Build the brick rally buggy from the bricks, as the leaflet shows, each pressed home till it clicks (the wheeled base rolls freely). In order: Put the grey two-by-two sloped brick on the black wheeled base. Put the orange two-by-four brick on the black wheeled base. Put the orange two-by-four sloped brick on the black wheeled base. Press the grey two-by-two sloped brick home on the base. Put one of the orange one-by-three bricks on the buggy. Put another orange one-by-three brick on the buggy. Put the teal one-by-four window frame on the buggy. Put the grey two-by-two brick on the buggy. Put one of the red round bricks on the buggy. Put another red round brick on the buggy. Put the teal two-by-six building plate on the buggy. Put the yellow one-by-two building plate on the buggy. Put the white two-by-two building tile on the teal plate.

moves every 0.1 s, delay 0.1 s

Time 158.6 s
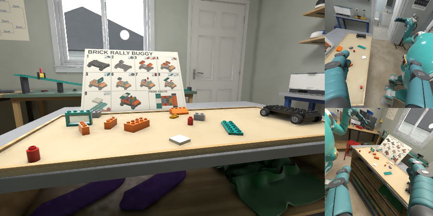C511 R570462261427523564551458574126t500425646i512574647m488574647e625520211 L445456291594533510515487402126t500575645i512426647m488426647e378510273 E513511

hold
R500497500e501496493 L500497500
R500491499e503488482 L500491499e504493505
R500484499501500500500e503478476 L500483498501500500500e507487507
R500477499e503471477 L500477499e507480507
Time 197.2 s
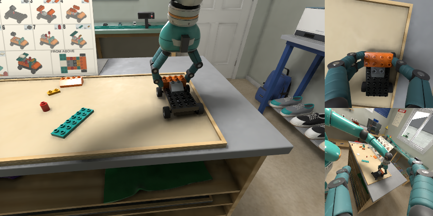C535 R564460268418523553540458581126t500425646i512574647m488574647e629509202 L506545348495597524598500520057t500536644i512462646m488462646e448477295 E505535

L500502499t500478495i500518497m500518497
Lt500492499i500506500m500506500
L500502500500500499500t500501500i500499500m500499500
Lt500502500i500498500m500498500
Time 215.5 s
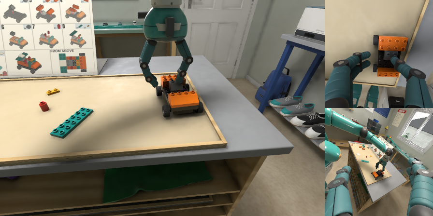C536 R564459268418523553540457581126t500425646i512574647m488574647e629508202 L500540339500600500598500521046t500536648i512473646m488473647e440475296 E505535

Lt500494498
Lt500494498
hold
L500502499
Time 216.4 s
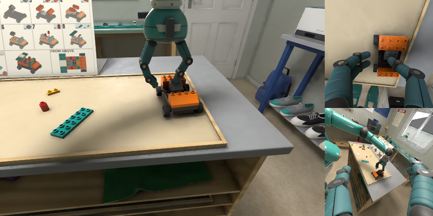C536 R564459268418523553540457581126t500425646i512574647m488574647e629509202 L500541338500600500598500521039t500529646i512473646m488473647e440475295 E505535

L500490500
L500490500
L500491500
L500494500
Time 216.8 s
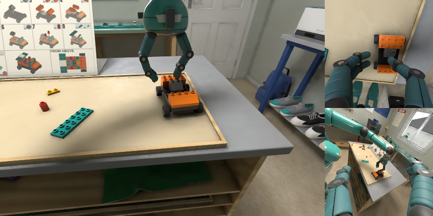C536 R564459268418523553540457581126t500425646i512574647m488574647e629509202 L500536338500600500598500521039t500529646i512473646m488473647e440473296 E505535

hold
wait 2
Lt500502501i500497501m500497501
Lt500513503i500486503m500486503
Lt500530504i500470503m500475503
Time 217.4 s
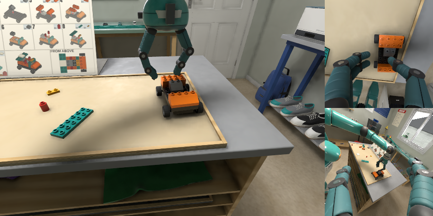C536 R564459268418523553540457581126t500425646i512574647m488574647e629509202 L500535338500600500598500521042t500530646i512472647m488471647e440472296 E505535

Lt500538501i500464501m500462500
Lt500531497i500467497m500466497
Lt500518496i500479496
Lt500511496
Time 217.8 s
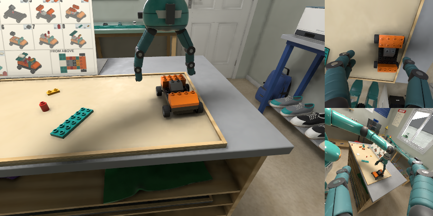C536 R564459268418523553540457581126t500425646i512574647m488574647e629509202 L500535338500600500598500521123t500570647i512430648m488430648e440472296 E505535

Lt500506498m500496499
Lt500503499
hold
L497499500502499499500t500490500i500509500m500509500
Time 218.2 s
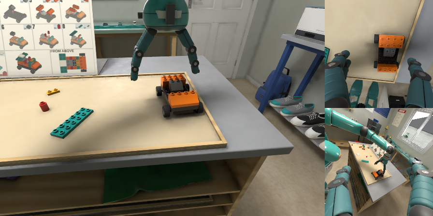C536 R564459268418523553540457581126t500425646i512574647m488574647e629509202 L500535338500600500598500521126t500576645i512426646m488426647e440472296 E505535

L493496500505498498500t500487500i500512500m500512500
L487495499510494495500t500488500i500512500m500511500
L480496497516488490500t500491500i500511500m500511500
L473497496520483487500t500493500i500511500m500511500
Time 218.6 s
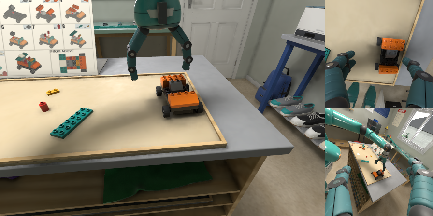C536 R564459268418523553540457581126t500425646i512574647m488574647e628509202 L496534338505599512596492527107t500563646i512439647m488438647e432471295 E505535

L467498495522480485500t500494500i500511500m500511500
L463499494521477484500t500494500i500511500m500511500
L459500494518476484500t500494500i500511496m500511497
L457500495516475484500t500493500i500512492m500511493
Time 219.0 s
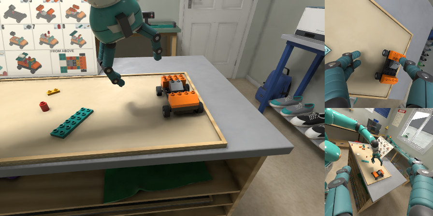C536 R564459268418523553540457581126t500425646i512574647m488574647e629509202 L481533337516588545579461548086t500555646i512452647m488451647e405473288 E505535

L453500495513474484500t500492500i500513486m500512487
L450500496509473484500t500491497i500512487m500512486
L448501497505473485500t500491494i500510492m500511491
L447501498501473487500t500491491i500510497m500511496e471497471
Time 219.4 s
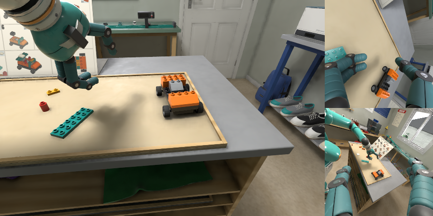C536 R564459268418523553540457581126t500425646i512574647m488574647e629509202 L460533335512574566544437563059t500545644i512469632m488468633e385479274 E505535

L446501500499473487500t500489487i500506499m500510499e475492473
L445501502499473487500t500489489i500506499m500506499e477491474
L445502500500473488500t500491493m500504500e479490474
L445501498501473488500t500494498e481488474
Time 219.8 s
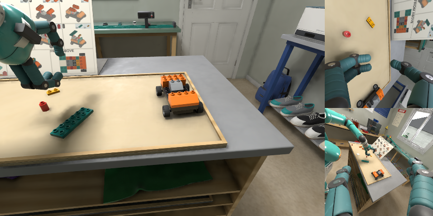C536 R564459268418523553540458581126t500425646i512574647m488574647e629508202 L436533335499573568503432573037t500531631i512477631m488478631e374476261 E505535

L446501496501473487500t500495500m500501500e483486473
L446504493500473487500t500495500i500501500e485485474
L446501493499472487500t500495499m500501499e488481477
L449504493496473486500t500499500m500500499
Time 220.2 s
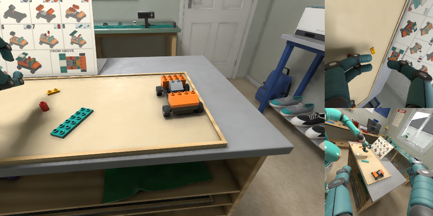C536 R564459268418523553540457581126t500425646i512574647m488574647e629508202 L412533332486574566461435565029t500525630i512479630m488479631e366470249 E505535

L451503496492473485500t500499500i500501500m500501500
L452504498488474485500i500500501m500499500
L455504499484475485500t500498500
L459505500481475484500
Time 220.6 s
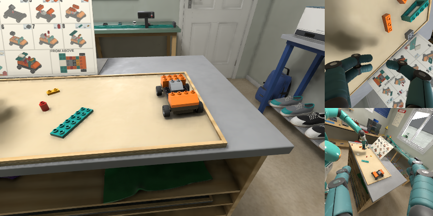C536 R564459268418523553540457581126t500425646i512574647m488574647e629508202 L388535330481588544421460546027t500523630i512479631m488479630e363462243 E505535

L464507501479476484500t500499500
L469510500479479485500i500500499
L475512500479483487500
L482514500482488489500
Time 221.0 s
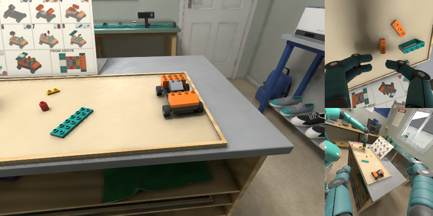C536 R564459268418523553540457581126t500425646i512574647m488574647e629508202 L375538329492599515404488527026t500522630i512479631m488479630e365466248 E505535

L490518500489493494500
L495518500495497498500
L498512499
L499506500
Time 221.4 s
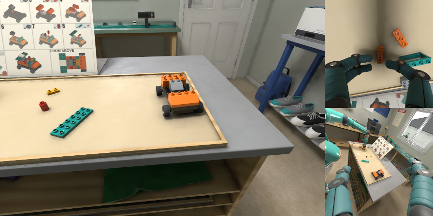C536 R564459268418523553540458581126t500425646i512574647m488574647e629508202 L372545329501600500402501519026t500522630i512479630m488479630e369473256 E505535

L499502500
hold
hold
hold
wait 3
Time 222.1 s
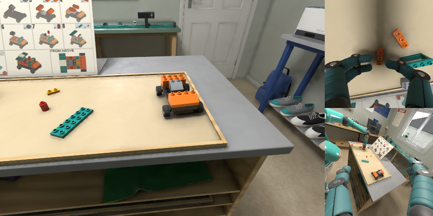C536 R564459268418523553540457581126t500425646i512574647m488574647e629508202 L371546329500600500402500519026t500522630i512479630m488479630e370474256 E505535

hold
L500499501
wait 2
L499507499
L499513498500501500500
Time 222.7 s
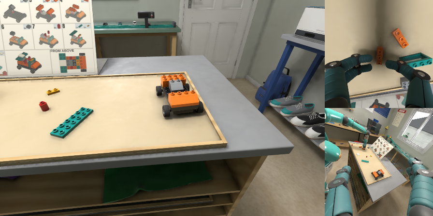C536 R564459268418523553540457581126t500425646i512574647m488574647e629508202 L371546329500600500402500519026t500522630i512479630m488479630e370474256 E505535

L499515498
L500513500
L500510500
L500506500
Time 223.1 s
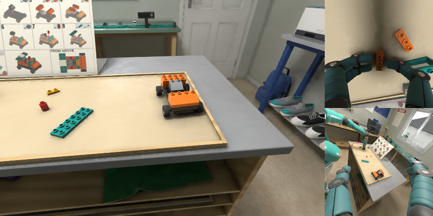C536 R564459268418523553540458581126t500425646i512574647m488574647e629508202 L371552329500600500402500520026t500522630i512479630m488479630e370476256 E505535

hold
hold
L500500500t500496500i500504500m500504500
Lt500495500m500505500
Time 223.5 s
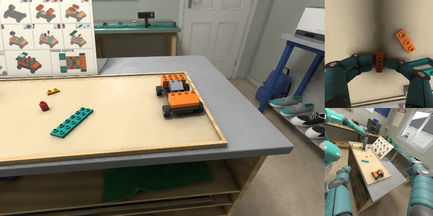C536 R564459268418523553540457581126t500425646i512574647m488574647e629508202 L371553329500600500402500520026t500522630i512479630m488479630e370477257 E505535

Li500505500
Lt500497500i500505500m500505500
Lt500497500i500505500m500505500
Li500505500m500505500
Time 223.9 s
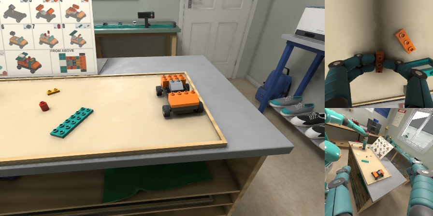C536 R564459268418523553540457581126t500425646i512574647m488574647e629508202 L371553328500600500402500520015t500517630i512485630m488484630e370477256 E505535

Lt500497500i500505500m500505500
Lt500496500i500505500m500505500
Lt500500499i500501500m500500501
Lt500499498i500501499m500501499
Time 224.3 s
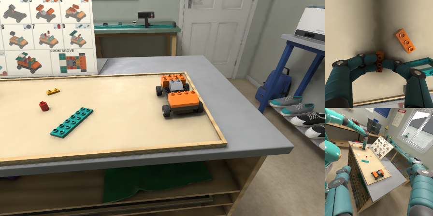C536 R564459268418523553540458581126t500425646i512574647m488574647e629508202 L371553329500600500402500520010t500515630i512488631m488488631e370477256 E505535

hold
Lt500498499i500502499m500502499
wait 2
L500497500
L500492500
L503483501503500501500
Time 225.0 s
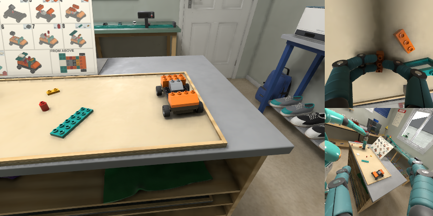C536 R564459268418523553540458581126t500425646i512574647m488574647e629508202 L371552328500600500402500520010t500515630i512489631m488489631e370477256 E505535

L507476500506500503500
L515477500510499506500
L523482500514498507500
L530487500517497506500
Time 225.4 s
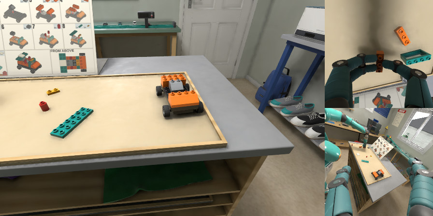C536 R564459268418523553540457581126t500425646i512574647m488574647e629508202 L376543329493599511402491519010t500515630i512489631m488489631e367471252 E505535

L534490500518497505500
L539492500519498503500
L543493501519498502500
L546494501518497499500
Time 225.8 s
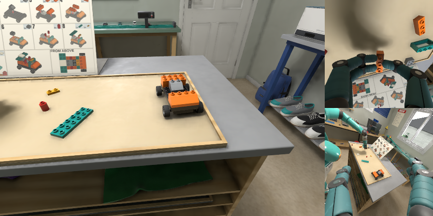C536 R564459268418523553540457581126t500425646i512574647m488574647e629508202 L391539330485592537403479511010t500515630i512489631m488489631e364466246 E505535

L550496502517497497500e503513507
L553497502516498495500e506519511
L556497503515499492500e509527514
L557498507513499490500e513532518
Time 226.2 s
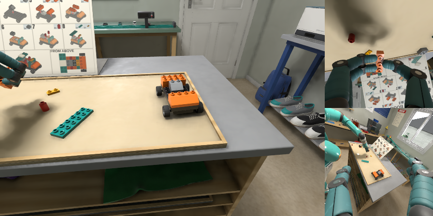C536 R564459268418523553540457581126t500425646i512574647m488574647e629509202 L413537331487580558402483503010t500515630i512489631m488489631e366472249 E505535

L558498510510499489500e519534522
L559496509506500488500e523540520
L560499503502501487500e528549516
L560501499499500487500e533547517
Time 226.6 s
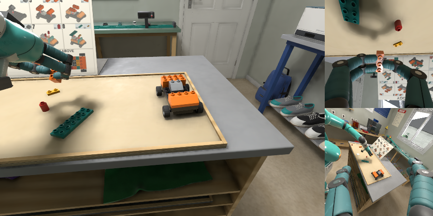C536 R564459268418523553540457581126t500425646i512574647m488574647e629508202 L440536335500574567400499501010t500515630i512489631m488489631e373487258 E505535

L560498498498500488500e536534521
L560499500494500489500e540522526
L560500503490500490500e544514530
L560499505487499492500e550508532
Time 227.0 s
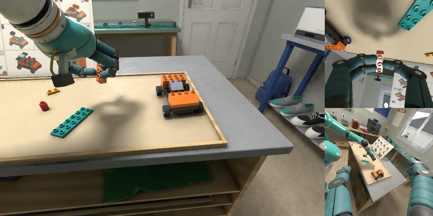C536 R564459268418523553540457581126t500425646i512574647m488574647e629508202 L466536335513577563401517500010t500515630i512489631m488489631e389503267 E505535

L557500504485499495500e553503531
L553499504484498498500
L548500504482498500500
L545500504482498502500
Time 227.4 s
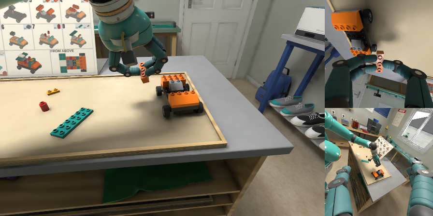C536 R564459268418523553540457581126t500425646i512574647m488574647e629508202 L491537337517588544403522492010t500515630i512489631m488489631e412505280 E505535

L540500504482497504500
L536501504482497506500
L531501503484498508500
L524502502486498508500e547474508
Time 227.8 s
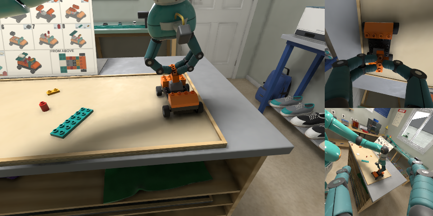C536 R564459268418523553540457581126t500425646i512574647m488574647e629508202 L507537338509598519402512483010t500515630i512489631m488489631e437498289 E505535

L517503502488498507500
L511503502491499505500
L507503501494500503500
L503502501497500502500
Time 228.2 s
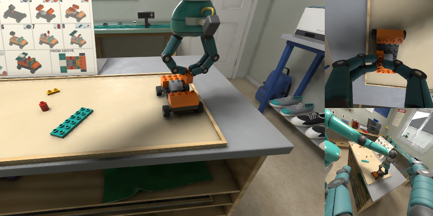C536 R564459268418523553540458581126t500425646i512574647m488574647e629508202 L514538338500600502402501480010t500515630i512489631m488489631e455488291 E505535

L501502501
hold
L500501500
L500501500500499500500
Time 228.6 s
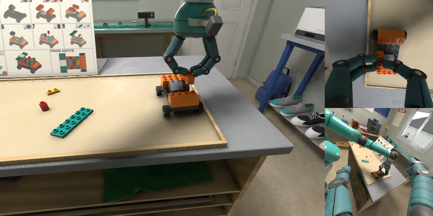C536 R564459268418523553540457581126t500425646i512574647m488574647e629508202 L515539338499600500402499480010t500515630i512489631m488489631e459487291 E505535

hold
hold
L500499500
hold
hold
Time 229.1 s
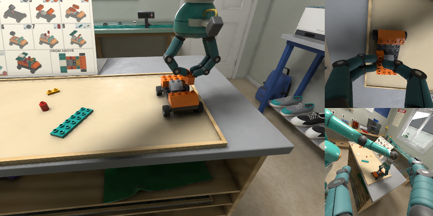C536 R564459268418523553540457581126t500425646i512574647m488574647e629508202 L515539338499600500402499480010t500515630i512489631m488489631e459487290 E505535

L499503501
L499507502499500501500
L500512501
L501513500
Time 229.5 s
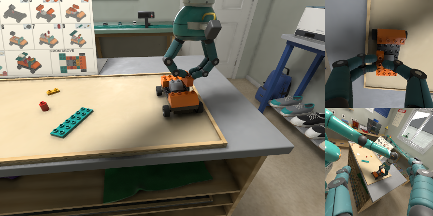C536 R564459268418523553540457581126t500425646i512574647m488574647e629508202 L515541339498600499402498480010t500515630i512489631m488489631e460487290 E505535

L499511500
L499505501
L499502501
hold
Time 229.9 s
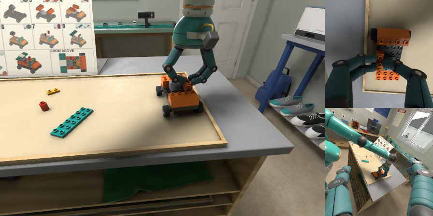C536 R564459268418523553540457581126t500425646i512574647m488574647e629508202 L514544339498600499402498479010t500515630i512489631m488489631e460489290 E505535

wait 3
L500501500500500499500
L500502500
L501502500499499499500
hold
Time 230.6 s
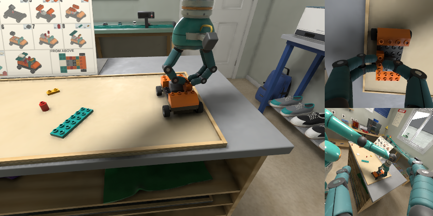C536 R564459268418523553540457581126t500425646i512574647m488574647e629508202 L514545339499600500402499480010t500515630i512489631m488489631e460489290 E505535

L500501499500500500500
L499501499
L499501500
hold
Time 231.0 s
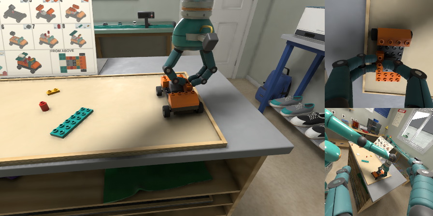C536 R564459268418523553540457581126t500425646i512574647m488574647e629508202 L514545339499600499402499479010t500515630i512489631m488489631e460489290 E505535

L500501500
hold
hold
hold
